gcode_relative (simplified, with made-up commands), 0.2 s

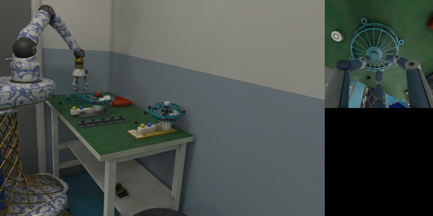R 500 118 92, -1 0 -100, -24 -97 0, 42, tips 0 -29 147, 25 14 146, -25 15 146. Base. Camera -667 -1376 509, 81 53 -27, 57 -82 9

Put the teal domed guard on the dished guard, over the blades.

G91 G1 X3.6 Y12.0 Z-4.9 A-0.1 B-0.1 C3.0 S42.6
